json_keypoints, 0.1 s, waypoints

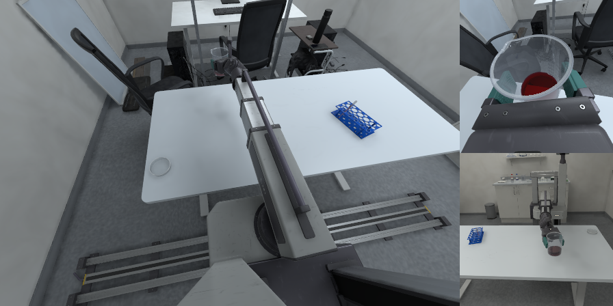R 855 77 934, 92 29 -25, 31 -95 1, 81. Base. Camera 22 160 1376, 51 -8 -85, -16 -99 0
{"arm": {"points": [744.8, 42.1, 964.6, 839.8, 125.7, 933.8, 870.9, 29.1, 934.5]}, "base": [0.0, 0.0, 0.000]}

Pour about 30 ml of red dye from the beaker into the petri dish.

{"arm": {"points": [745.1, 40.8, 964.3, 840.8, 121.5, 933.5, 870.1, 32.1, 934.1]}, "base": [-0.8, 63.9, -0.003]}
